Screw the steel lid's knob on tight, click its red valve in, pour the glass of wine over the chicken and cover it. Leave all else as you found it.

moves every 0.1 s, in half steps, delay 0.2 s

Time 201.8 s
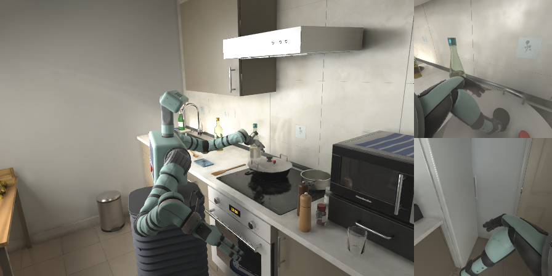C516 R510639427564569533546501411081t513490603i518588604m503590605e435651481 L580647691570570488484500401063t513498605i518423605m504424605e486646707

L446440526e490502510
L453446524
L460454520
L472466514
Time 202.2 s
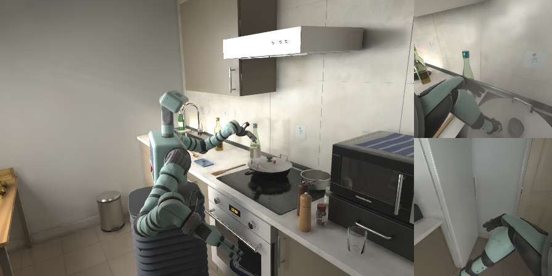C516 R510639427564569533546501411081t513490603i518588604m503590605e435651481 L569634696570570488483500401063t513498605i518423605m504424605e483648710

L480476511
L487486507
hold
hold
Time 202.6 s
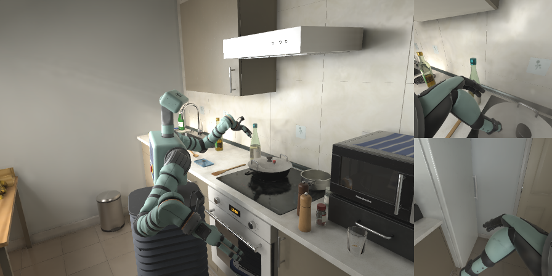C516 R510639427564569533546501411081t513490603i518588604m503590605e435651481 L563628699570570488483500401063t513498605i518423605m504424605e482647711

hold
hold
hold
hold
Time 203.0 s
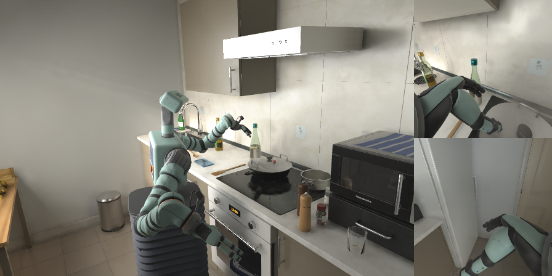C516 R510639427564569533546501411081t513490603i518588604m503590605e435651481 L563628699570571488484500401063t513498605i518423605m504424605e482647711

L499498501
hold
hold
hold
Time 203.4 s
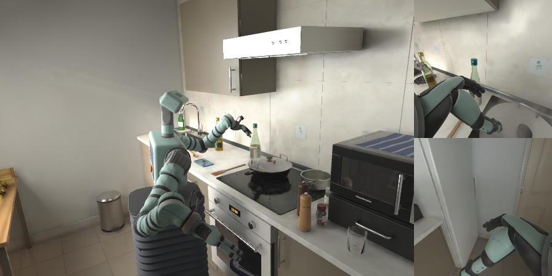C516 R510639427564569533546501411081t513490603i518588604m503590605e435651481 L563628698570571488484500401063t513498605i518423605m504424605e482647711

hold
hold
hold
hold
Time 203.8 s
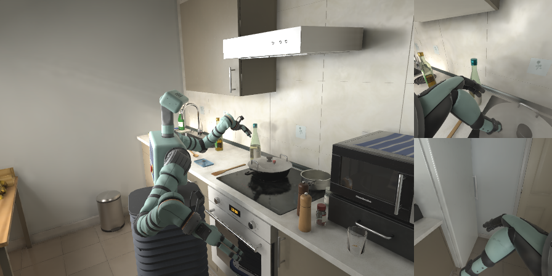C516 R510639427564569533546501411081t513490603i518588604m503590605e435651481 L563628698570571488484500401063t513498605i518423605m504424605e482647711

hold
hold
hold
hold
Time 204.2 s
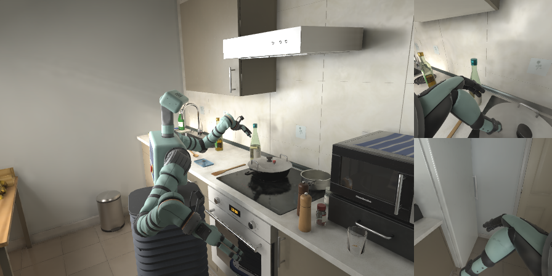C516 R510639427564569533546501411081t513490603i518588604m503590605e435651481 L563628698570571488484500401063t513498605i518423605m504424605e482647711

hold
hold
hold
hold
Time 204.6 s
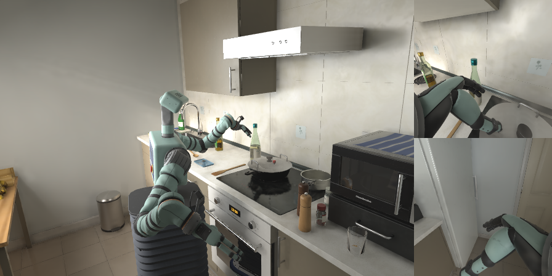C516 R510639427564569533546501411081t513490603i518588604m503590605e435651481 L563628698570571488484500401063t513498605i518423605m504424605e482647711

hold
hold
hold
hold
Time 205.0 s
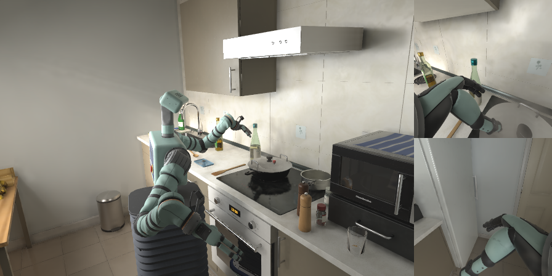C516 R510639427564569533546501411081t513490603i518588604m503590605e435651481 L563628698570571488484500401063t513498605i518423605m504424605e482647711

hold
hold
hold
hold
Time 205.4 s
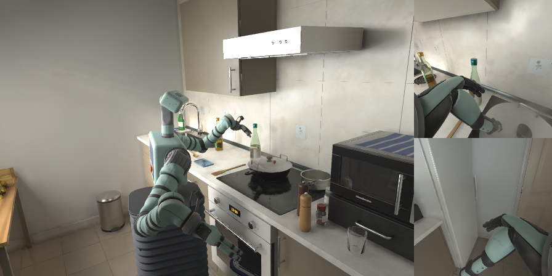C516 R510639427564569533546501411081t513490603i518588604m503590605e435651481 L563628698570571488484500401063t513498605i518423605m504424605e482647711

hold
hold
hold
hold
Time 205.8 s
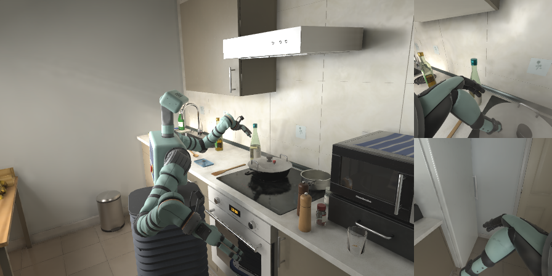C516 R510639427564569533546501411081t513490603i518588604m503590605e435651481 L563628698570571488484500401063t513498605i518423605m504424605e482647711

hold
hold
hold
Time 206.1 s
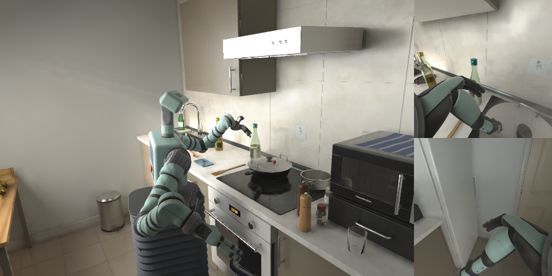C516 R510639427564569533546501411081t513490603i518588604m503590605e435651481 L563628698570571488484500401063t513498605i518423605m504424605e482647711

hold
hold
hold
hold
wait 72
done
